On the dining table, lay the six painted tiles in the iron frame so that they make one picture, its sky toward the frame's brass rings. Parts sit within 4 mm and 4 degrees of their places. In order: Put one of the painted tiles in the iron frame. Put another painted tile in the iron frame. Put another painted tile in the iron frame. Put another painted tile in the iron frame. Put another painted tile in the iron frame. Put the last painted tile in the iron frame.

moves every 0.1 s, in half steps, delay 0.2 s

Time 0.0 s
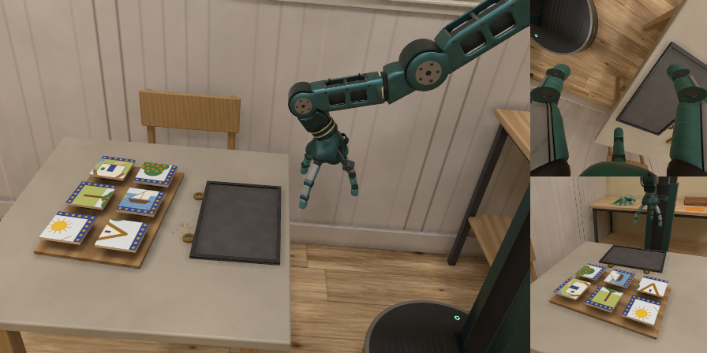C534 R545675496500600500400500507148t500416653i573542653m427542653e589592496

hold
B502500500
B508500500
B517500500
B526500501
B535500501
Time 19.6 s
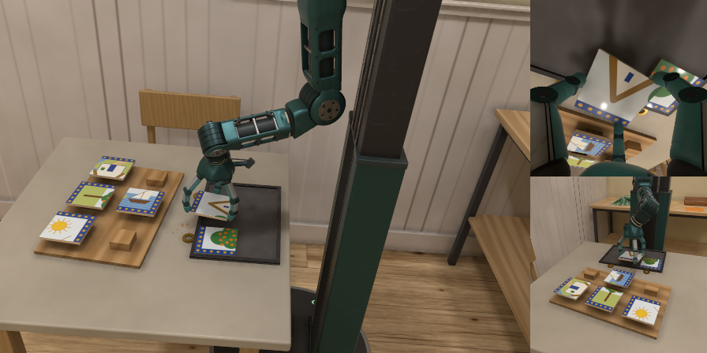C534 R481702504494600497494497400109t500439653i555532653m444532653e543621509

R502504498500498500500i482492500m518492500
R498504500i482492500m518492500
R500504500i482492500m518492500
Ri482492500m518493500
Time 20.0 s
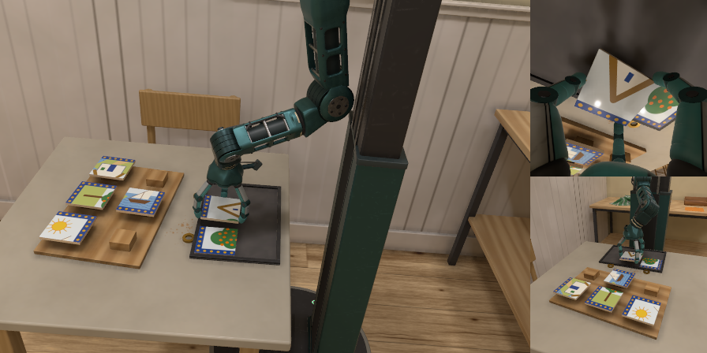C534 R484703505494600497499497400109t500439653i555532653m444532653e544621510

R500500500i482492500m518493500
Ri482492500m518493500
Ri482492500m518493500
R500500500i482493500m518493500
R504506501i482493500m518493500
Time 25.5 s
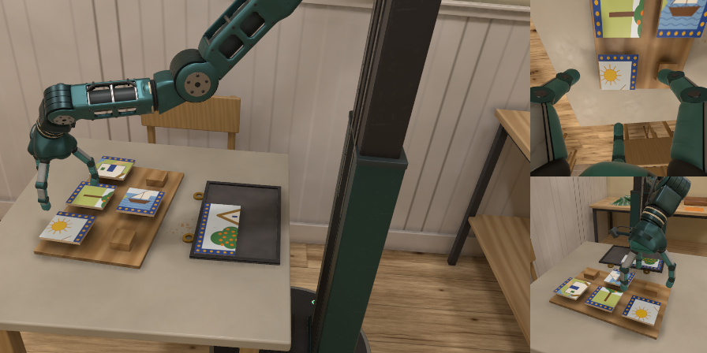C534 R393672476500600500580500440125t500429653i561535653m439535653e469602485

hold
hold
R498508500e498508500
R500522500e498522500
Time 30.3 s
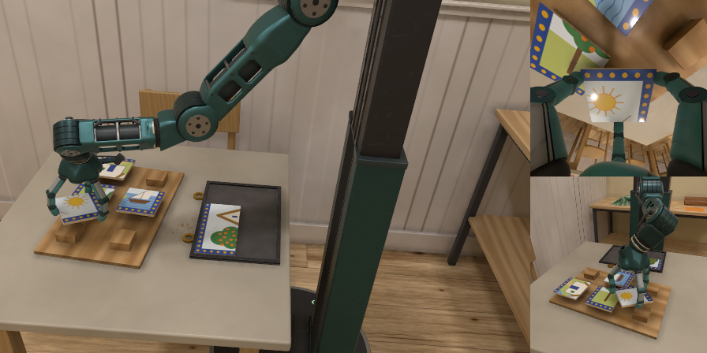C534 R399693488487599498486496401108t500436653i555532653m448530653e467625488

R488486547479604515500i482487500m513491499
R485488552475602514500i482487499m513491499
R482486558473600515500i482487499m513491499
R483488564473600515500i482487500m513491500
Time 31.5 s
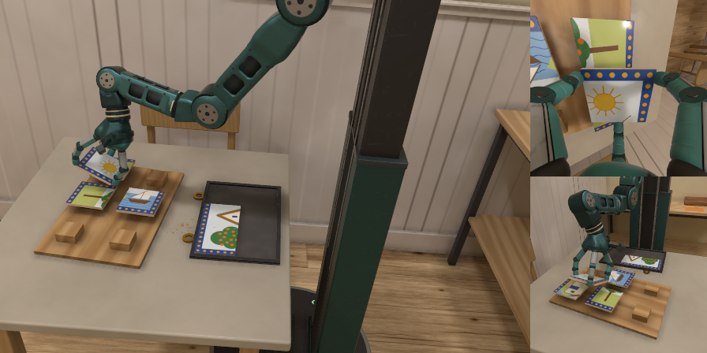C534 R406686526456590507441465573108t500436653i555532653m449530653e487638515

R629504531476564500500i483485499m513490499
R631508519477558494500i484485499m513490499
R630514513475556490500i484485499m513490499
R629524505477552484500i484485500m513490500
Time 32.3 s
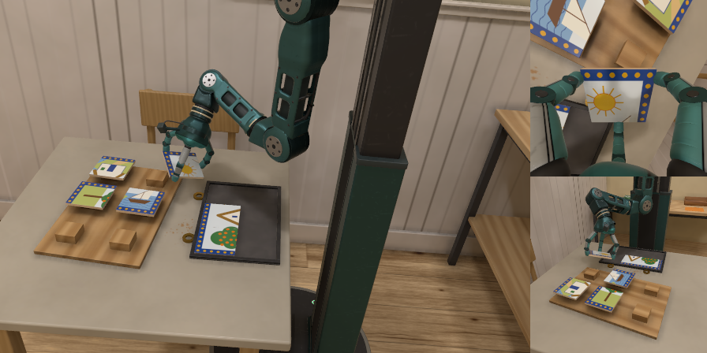C534 R460692535472596508521498598108t500436653i555532653m448530653e526648499

R589540481482536476500i484484500m512490500
R559526486489524484500i484484500m512490500
R532512491494514491500i484484500m512490500
R513506496t500516500i484484499m512490499
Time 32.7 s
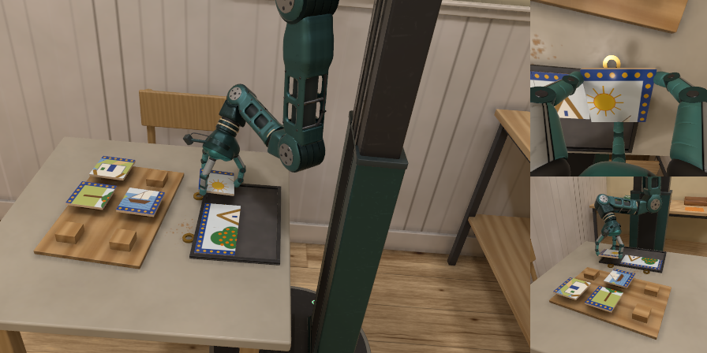C534 R481701531490599500548505587108t500436653i555532653m448530653e531647490

R504504501i484484499m512490499
R500504502i484484500m512490500
R500504502i484484500m511491500
Ri484484500m511491500
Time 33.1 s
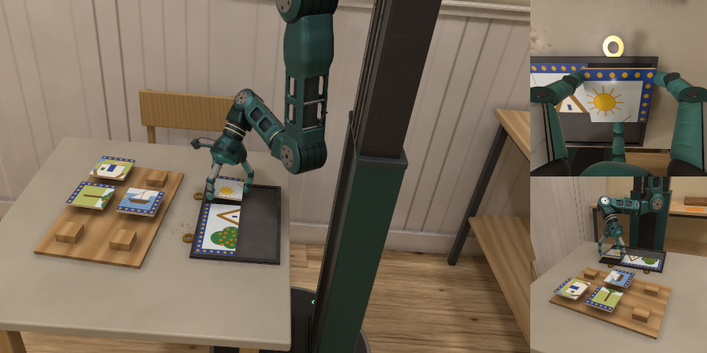C534 R484703530492600498552506585108t500436653i555532652m449530653e531647490

Ri484484500m511491500
Ri484484500m511491500
Ri484484500m511491500
R500500500i484483500m511491500
R502506500i484483500m511491500
R504514501i484483500m511491500
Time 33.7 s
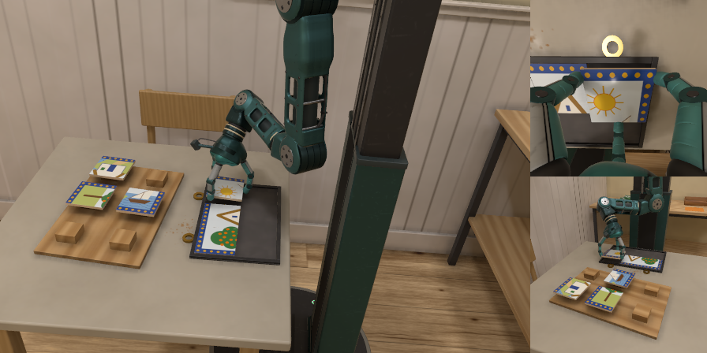C534 R484703530492600498552505586108t500436653i555532653m448530653e531647490

R504516501i484483500m511491500
R500514500t500512500i487489500m508493500
R500508500t500504500i496496500m503498500
Rt500499500i501500500m499500500
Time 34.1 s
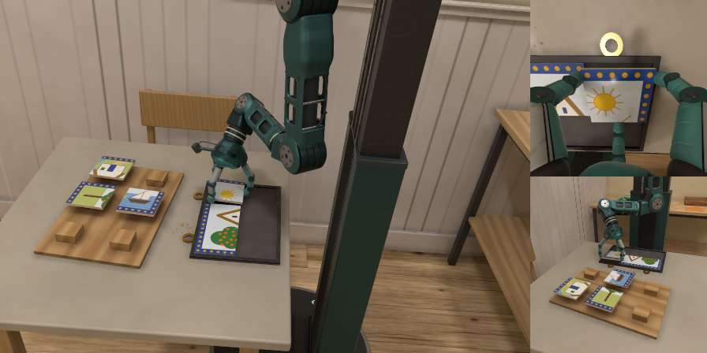C534 R484707530492600498552505586109t500436653i555532653m448530653e531647489

Rt500499500i501501500m499501500
Rt500498500i501501500m498501500
Rt500498500i502501500m498501500
Rt500494500i505503500m493504500
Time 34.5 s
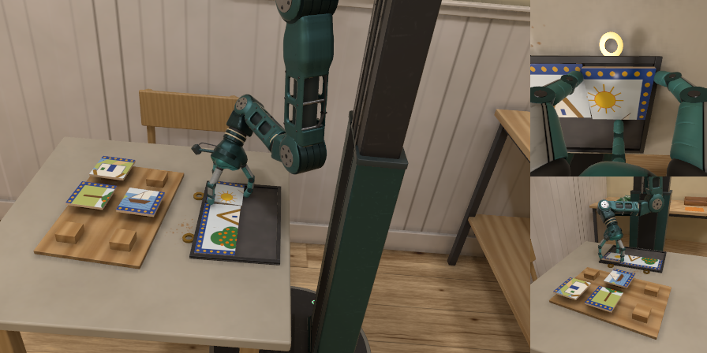C534 R484707530492600498552505586112t500434653i557533652m447531653e531647490

Ri504502500m493504499
Rt500497500
hold
hold
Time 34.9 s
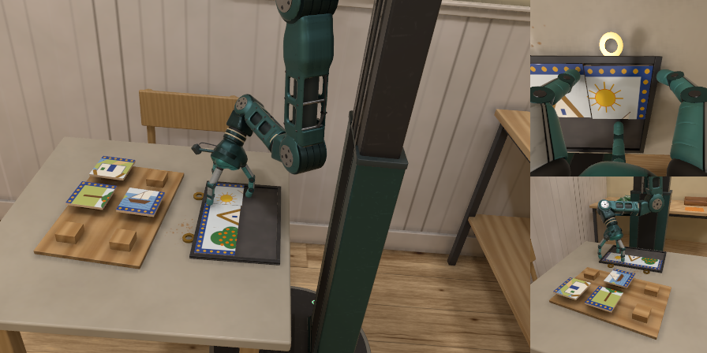C534 R484707530492600498552505586123t500429653i561535652m440534653e531647490

hold
R498500500
R494500501m499500500
R490500500
R486500500500500498500
R484500499
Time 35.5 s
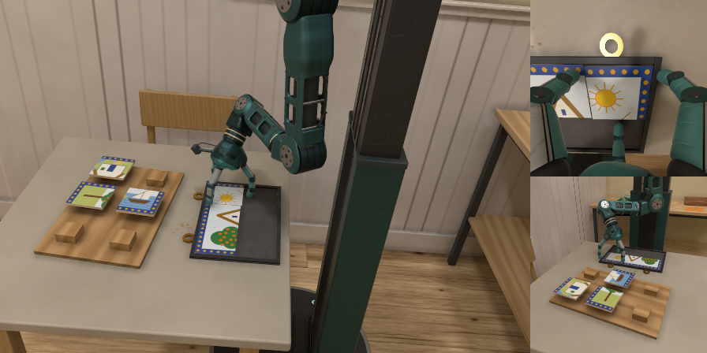C534 R483707531492600498552505585124t500429653i561535652m439535652e531647490

R486500500
R488500500
hold
hold
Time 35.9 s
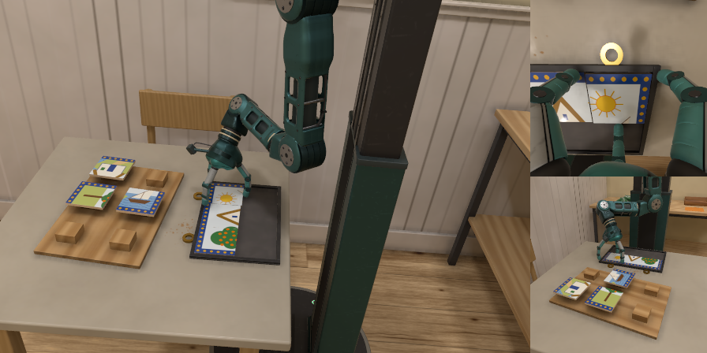C534 R480707530494600498552505586125t500429653i561535652m438536652e530647492

R498500500m502499501
hold
R500498500m503498501
R500486500
R498476500m504498501
R486476498m502499500
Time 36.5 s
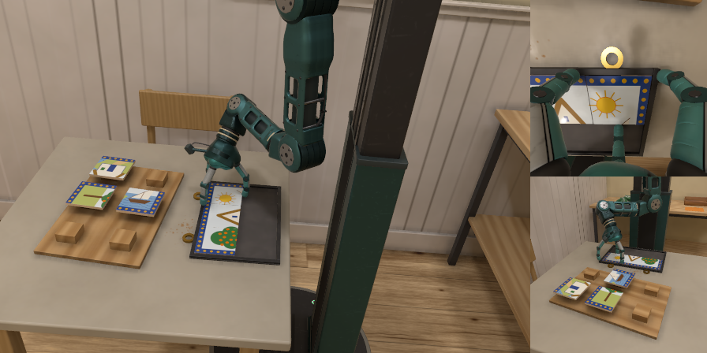C534 R480706530493600498552505586126t500429653i561535652m437536652e530647492

R473482493m500500499
R446476486500502498500m499501500
R420466480
R401462476500504498500
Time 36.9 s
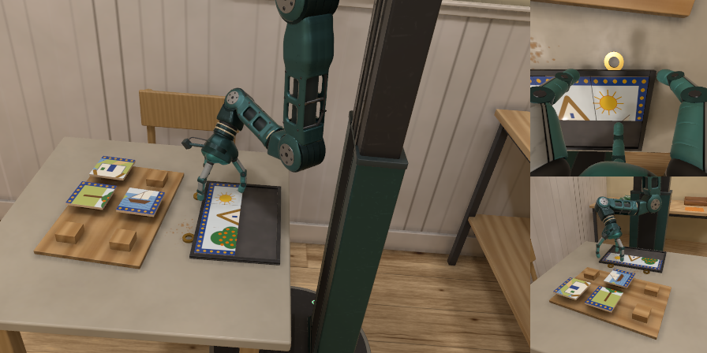C534 R476702529494600499552504585124t500429653i561535652m440535652e530647495

R391466472
R386480469498504498500
R382490469
R379498470500504500500
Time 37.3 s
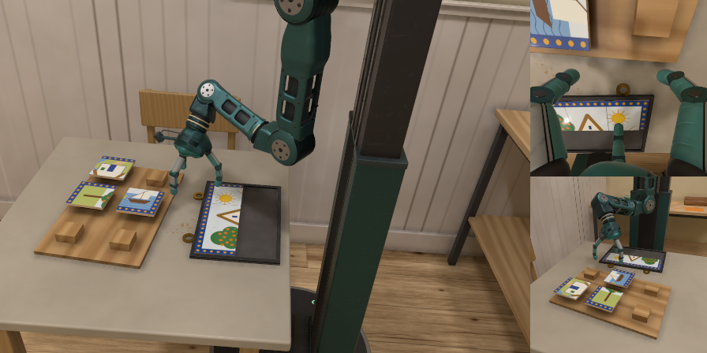C534 R452694523496600499554503584125t500429653i561535652m439535653e519648505

R379500470500504500500
R379500470500504498500
R379498470500504498500
R379500470500504500500
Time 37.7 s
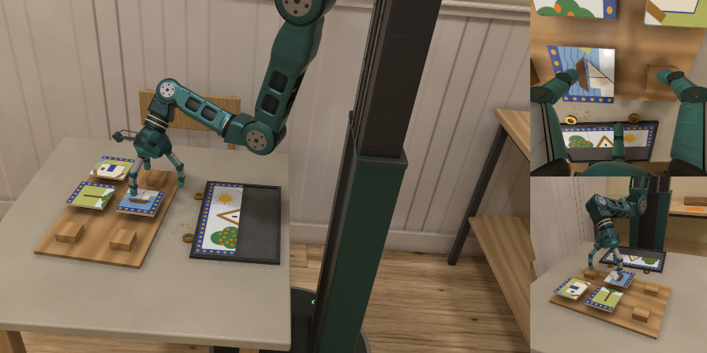C534 R430694518498600500556501583125t500429653i561535652m439535653e500644510

R383500471500504500500
R397502474500504500500
R416504479500504500500
R445506488
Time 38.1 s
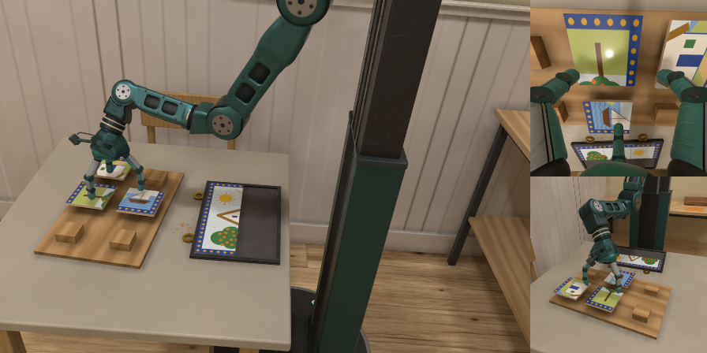C534 R406694511500600500558500581125t500429653i561535652m439535653e478634511

R472504497
R492504501
R498504500
R500506500
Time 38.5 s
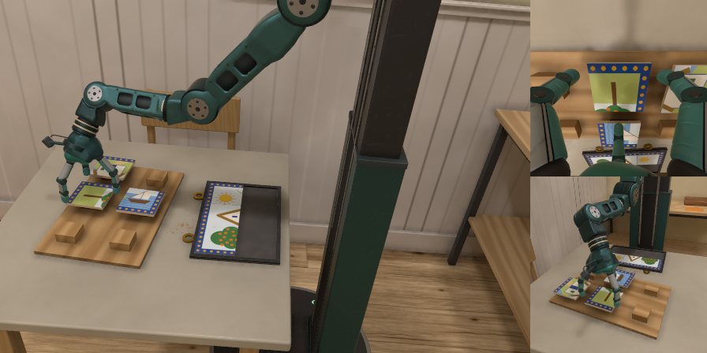C534 R396695509500600500559500580125t500429653i561535652m439535653e471629512

R500506500
hold
hold
hold
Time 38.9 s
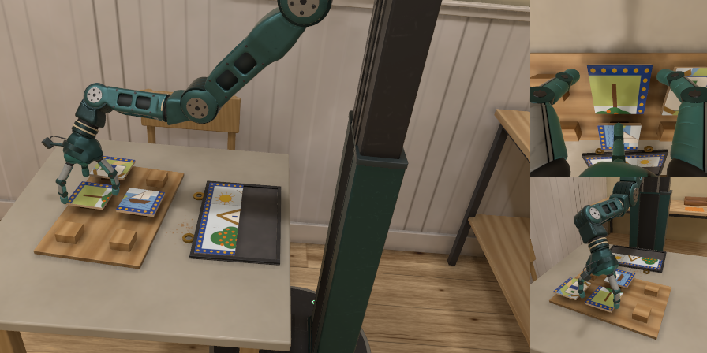C534 R396696509500600500559500580125t500429653i561535652m439535653e471629512

R502510502
R501520504
R499524504
R498520502
R500512500
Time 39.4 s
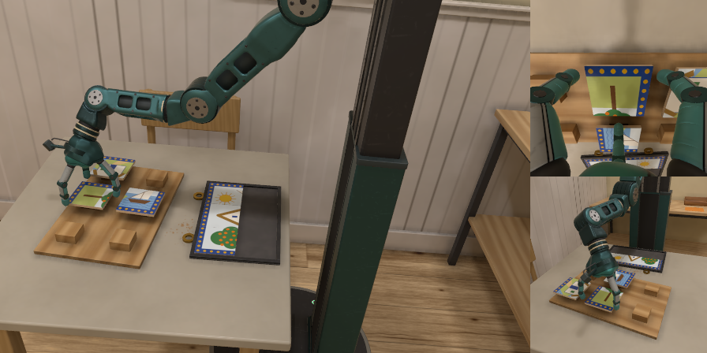C534 R396699510500600500559500580125t500429653i561535652m439535653e470628512

Rt500503500i498499500m501499500
R500502500t500509500i493496500m506496500
R500502500t500512500i490494500m509495500
Ri496497500m509495500
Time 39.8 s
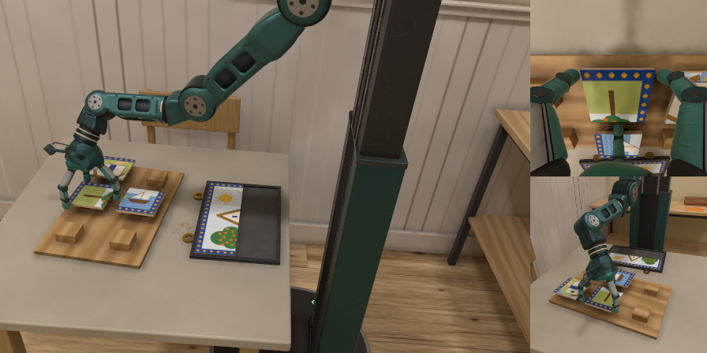C534 R396701510500600500559500580123t500430653i560535652m439535653e470628512

Rt500498500i497498500m501500500
Rt500503501i489494501m506497501
Rt500510501i481489501m513493501
Rt500513501i481489500m516491500
Rm514492500
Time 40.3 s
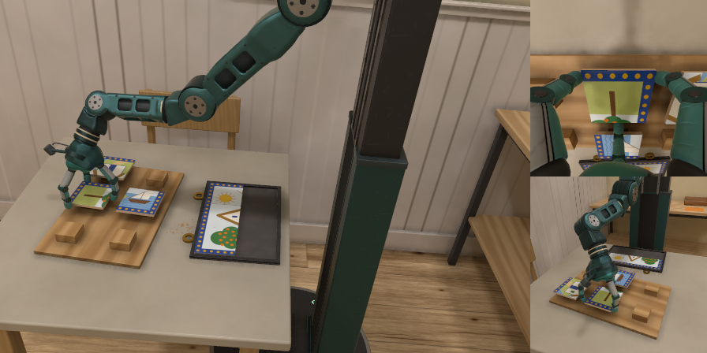C534 R396701510500600500559500580111t500434653i555532652m446531653e470628512

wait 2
R500498500
R500488500e498486500
R498472500e496468499
R498456500e498456500
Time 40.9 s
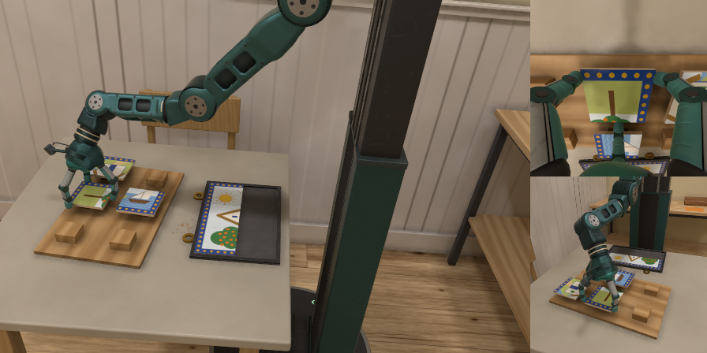C534 R396700510500600500559500580109t500435653i554531653m448530653e470627512

R500444498e502456498
R502442500t500513500i483489500m512492500e502456498
R500446500i484489500m512492500e500456500
R500454500i484489500m511492500e500456500
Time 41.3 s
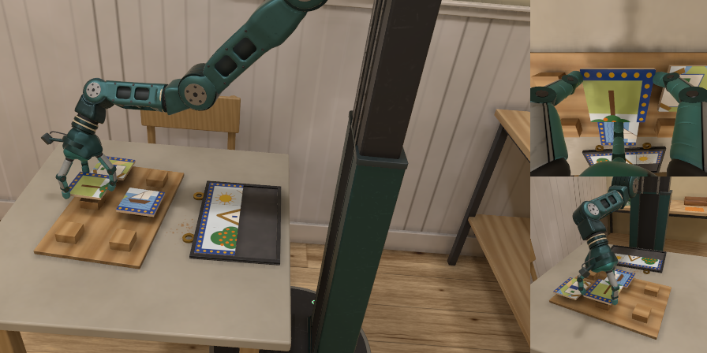C534 R396690510500600500559500580109t500435653i554531653m448530653e470618512

R500456500i484489500m511492500e500456500
R500456500i484488500m511491500e498454500
R500454500i484488500m511491500e498454500
R500452500i484488500m511491500e498454500
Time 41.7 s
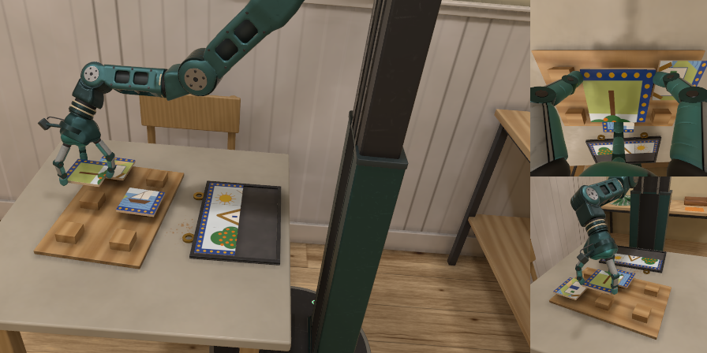C534 R396680510500600500559500580109t500435653i554531653m448530653e470609512

R500458500i484488500m511491500e498454500
R500468500i484488500m511491500e496452501
Ri484488500m511491500e496470501
R500494500i484488500m511491500
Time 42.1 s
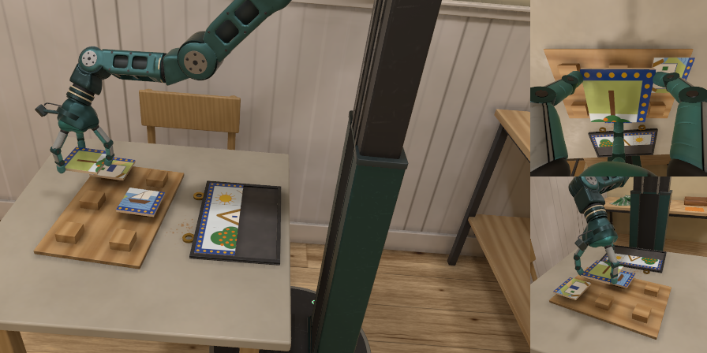C534 R396672510500600500560500580109t500435653i554531653m448530653e469599512

Ri484487500m511491500
Ri484487500m511490500
Ri484487500m511490500
R502498500i484487500m511490500
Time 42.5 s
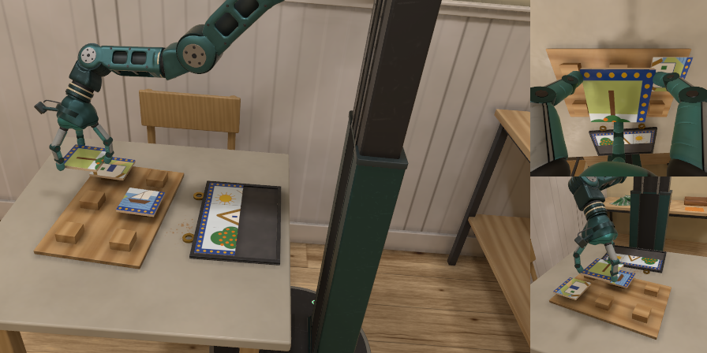C534 R396671510500600500559500580109t500435653i554531653m448530653e469598512

R513502496500490502500i484487500m511490500
R530506493499476504500i485487500m511490500
R557514486501452506500i485487500m510490500
R585522477502428511500i485486500m510490500
R607530470504410513500i485486500m510490500
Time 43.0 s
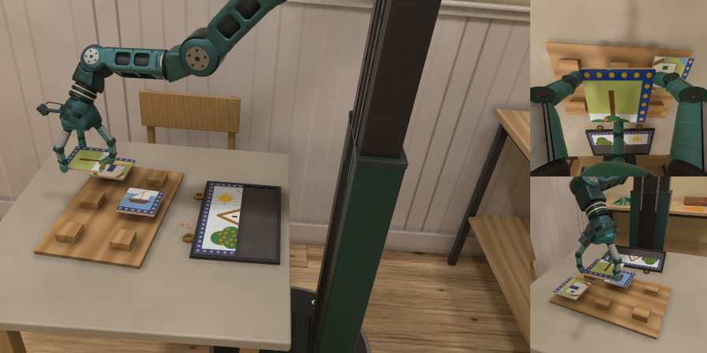C534 R400672509498600500550501587109t500435653i554531653m448530653e475602512

R615530470506402513500i485486500m510490500
R617530468508400514500i485486500m510489500
R617532468510400514500i485486500m510489500
R618534466512400512500i485486500m510489500
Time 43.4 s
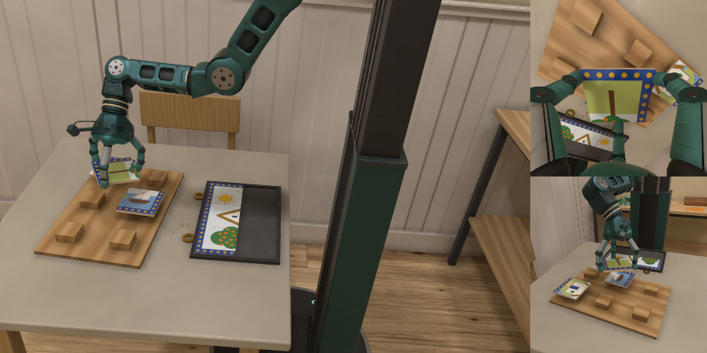C534 R421678503488599499487499599109t500435653i554531653m448530653e492612508

R620534466514400513500i485486500m510489500
R622532467516400511500i485486500m510489500
R622532467517402509500i485486500m510489500
R622530467515402505500i485486500m509489500
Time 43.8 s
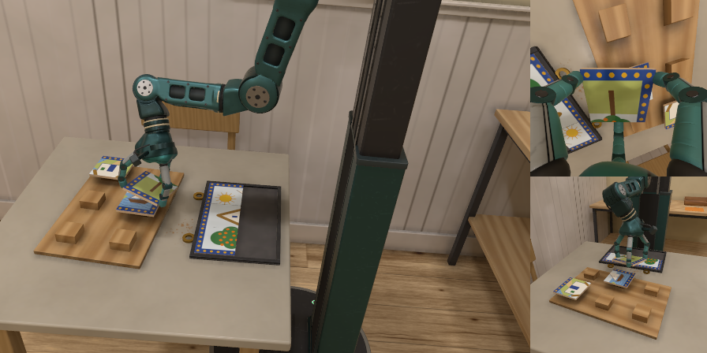C534 R449686495478598496420485558109t500435653i554531653m448530653e512617503

R619530468516404503500i486486500m509489500
R621530469514406499500i486486500m509489500
R621530469513408494500t500514501i486486500m509489500
R619530470514410492500i486486500m509489500
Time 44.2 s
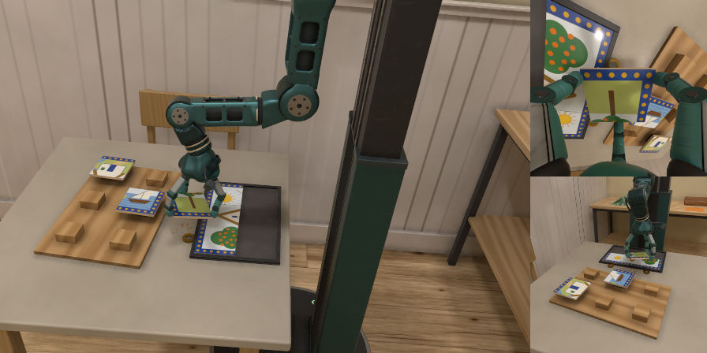C534 R471692489479597492402479500109t500435653i554531653m448530653e531618503

R617528472514410492500i486485500m509489500
R608526477512416492500t500514500i486485500m509489500
R597526479512424492500i486485500m509489500
R572520484507446493500i486485500m509489500
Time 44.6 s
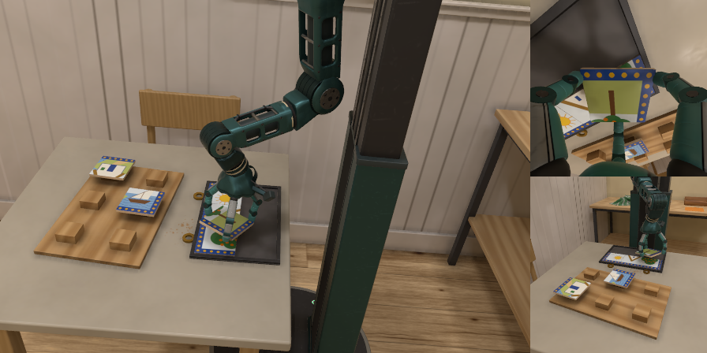C534 R496698483489599492422487438109t500435653i554531653m448530653e538616514

R542514491505468497500i486485500m509489500
R519508495500486498500i486485500m508489500
R507504497i486485500m508489500
R502504498i486485500m508489500
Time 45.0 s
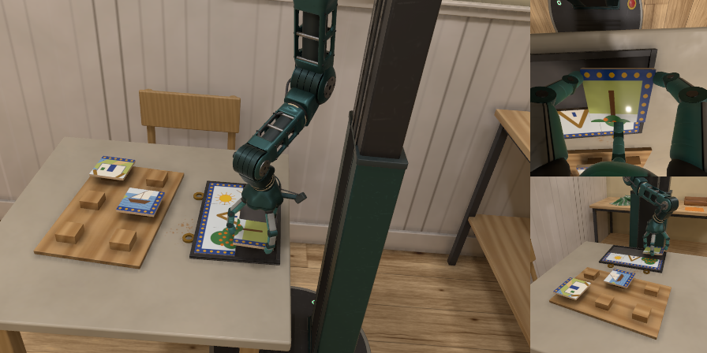C534 R509702480494600495448493415109t500435653i554531653m448530653e534616519

R500504500i486485500m508489500
Ri486485500m508489500
R500500500i486485500m508489500
Ri486485500m508489500
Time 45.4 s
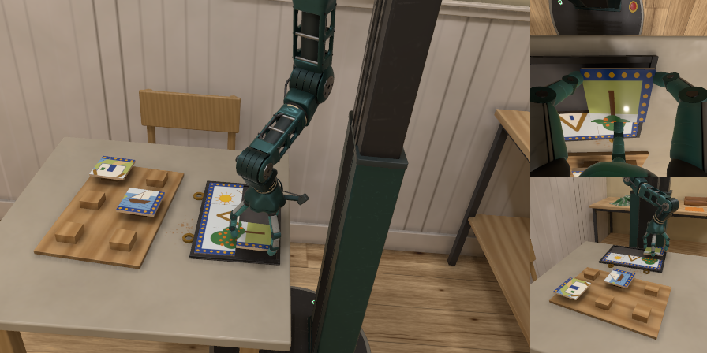C534 R509703480495600494449493415109t500435653i554531653m448530653e534616519

Ri486485500m508489500
Rt500515500i487485500m508489500
R500504500i487485500m508489500
R498512500i487485500m508489500
R498516498t500514501i487485500m508489500
R498514498t500513500i486487500m508491500
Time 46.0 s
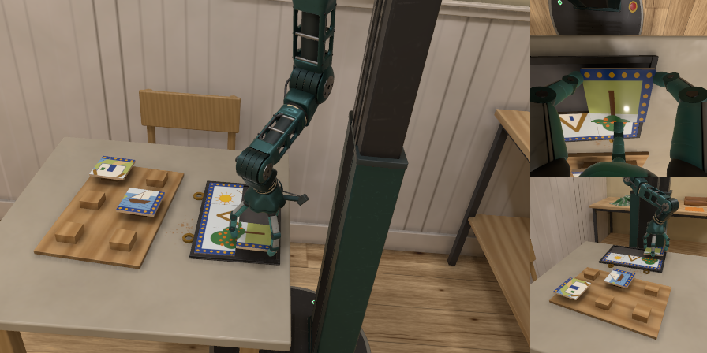C534 R509704480495600494448493415109t500435653i555531653m448530653e534616519

R498510498t500506500i494493500m503495500
R500504500t500500499i501500500m499500500
Rt500499500
Rt500499500i501501500m499501500
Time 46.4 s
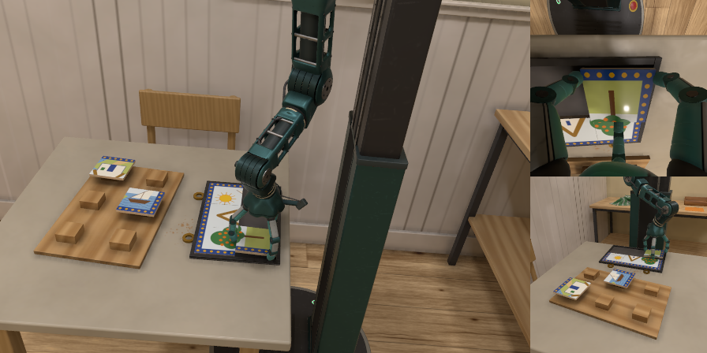C534 R509707480495600494448493415110t500434653i555532653m448530653e533616517

Rt500498500i501501500m498501500
Rt500494500i506503500m493504500
Rt500495500i505503500
Rt500497500m494503499
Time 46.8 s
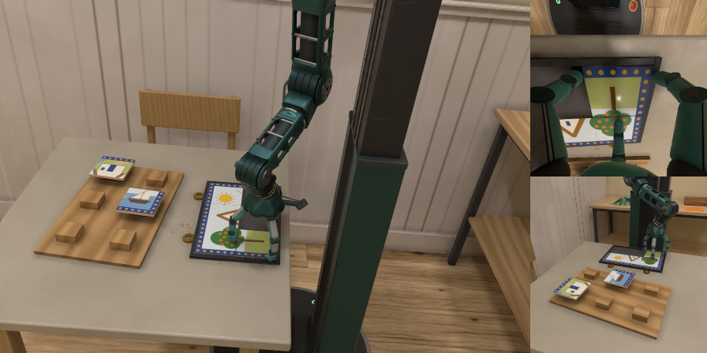C534 R509707480495600494448493415113t500433652i556533653m446531653e533616518

hold
Rt500501500m498501499
hold
hold
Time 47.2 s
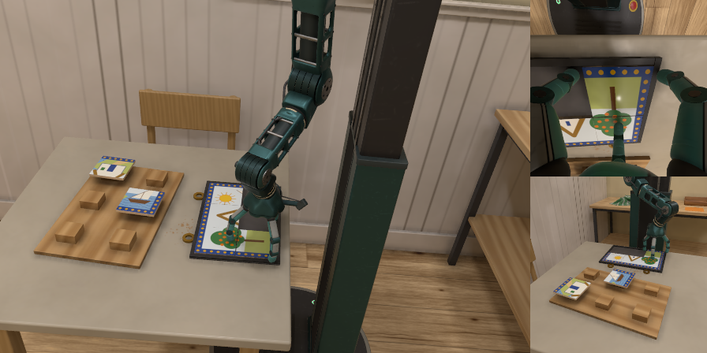C534 R509707480495600494448493415124t500429652i561535653m439535653e533616518

R490500500
R478500498502500500500
R468500496
R467500494
R473500493
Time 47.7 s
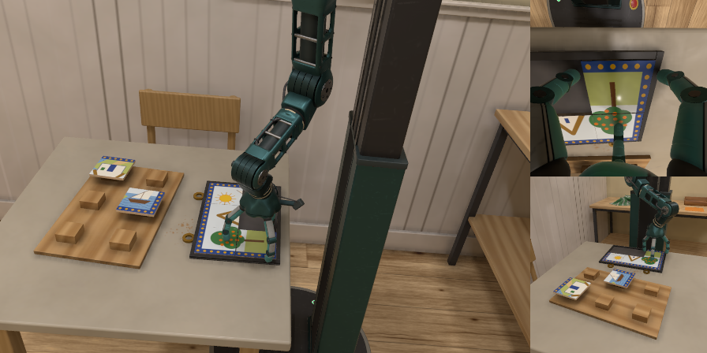C534 R505707480495600495448493415124t500429653i561535653m439535653e533617515

R485500491
R494500491500500500500
hold
hold
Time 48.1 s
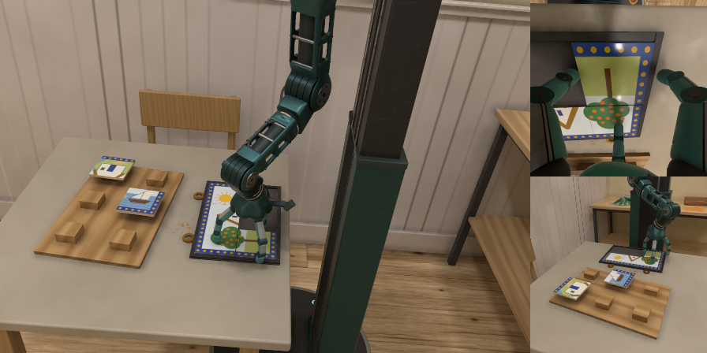C534 R502707478495600495448493415125t500428652i561535653m439535653e531617512

R500498498
R498486498t500503500
R498476500
R490476508500496500500
R476482518502490500500t500499500
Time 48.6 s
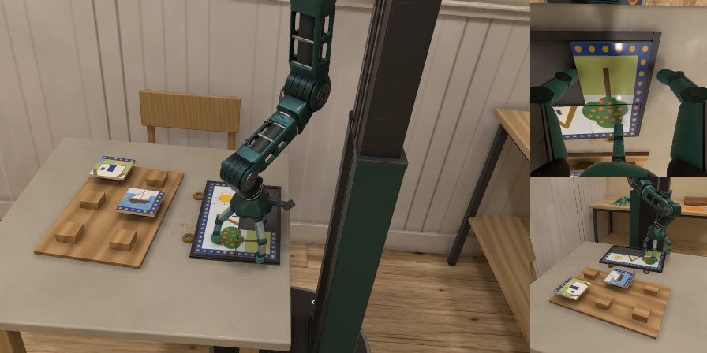C534 R501705477495600495449493415124t500429652i561535653m439535653e532617512

R449482534502478500500t500499500
R424478547502468500500
R406474558504462501500
R399474565504458503500
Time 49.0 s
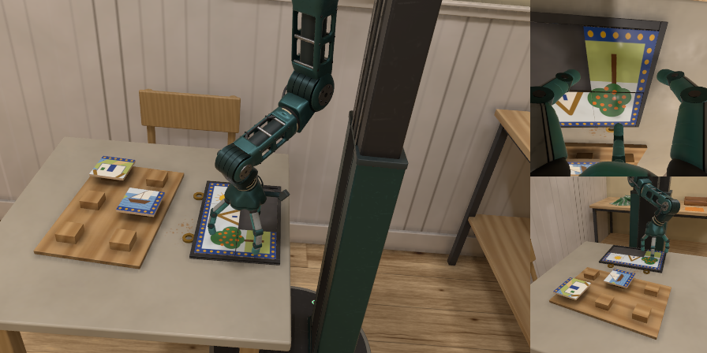C534 R494701483496600495458494409124t500430652i561535653m439535653e534617511

R396476569504456503500
R396476569506456503500
R396474569506456503500
R396474569506456503500
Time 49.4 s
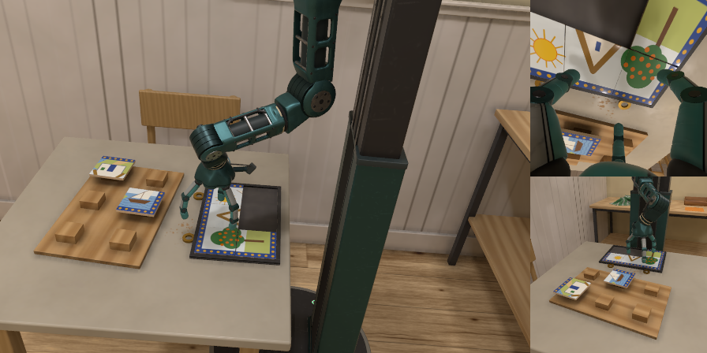C534 R471695498498600495491495401124t500429652i561535653m439535652e530618504

R394474569506456503500
R394476569506456501500
R395476567504456501500
R395474567504456503500
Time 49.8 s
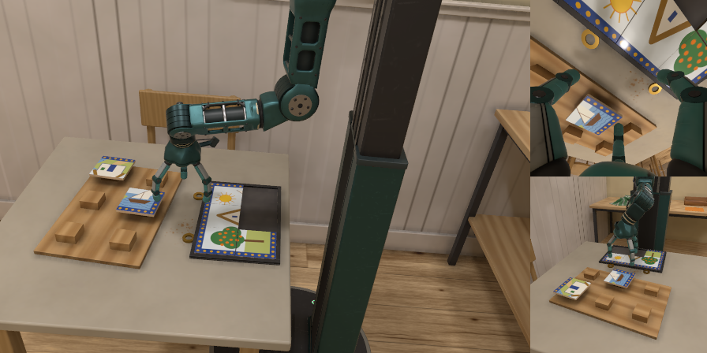C534 R452690510498600497518497402124t500429652i561535653m439535652e519618502

R397474567504456503500
R397474567504456501500
R394474569504456501500
R394474569502456502500
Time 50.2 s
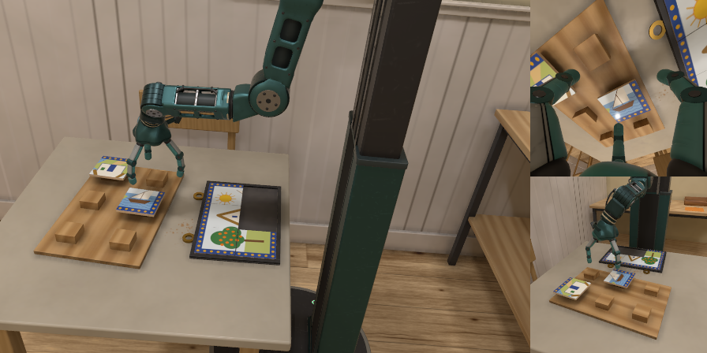C534 R431685525499600498548499412124t500429652i561535653m439535652e502615504

R401476566502458502500
R408476559502460500500
R429482544502470500500
R454488528502480502500
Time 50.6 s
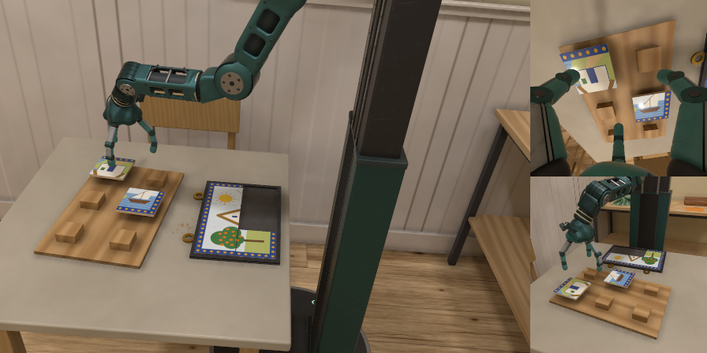C534 R410680539500600499572499431124t500429652i561535653m439535652e483607512

R479494515
hold
hold
R500500498500500500500
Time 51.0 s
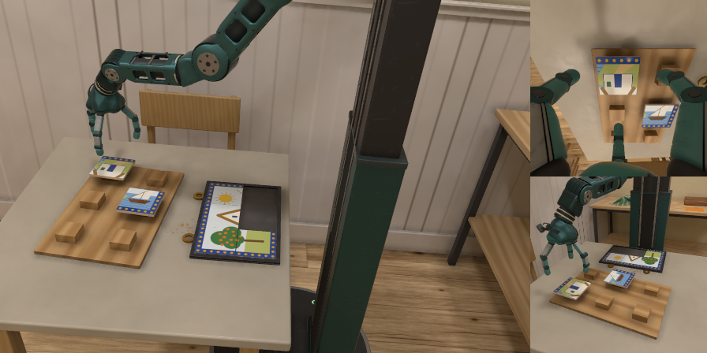C534 R402678544500600500580500441124t500429652i561535653m439535652e477603516

hold
hold
hold
hold
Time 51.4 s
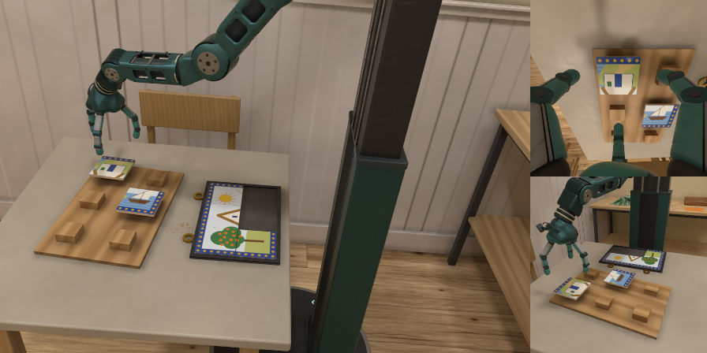C534 R402678544500600500580500441124t500429652i561535653m439535652e477603516

R500504500
R500516500e500516500
R500534500e500534500
R500550500e500544500
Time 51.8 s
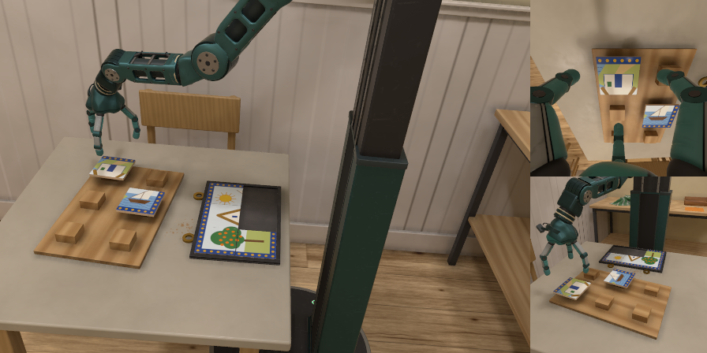C534 R402679544500600500580500441124t500429652i561535653m439535652e477604516

R498556500e496542501
R500550500e498542500
R500542500e502544500
R500538500e504546499
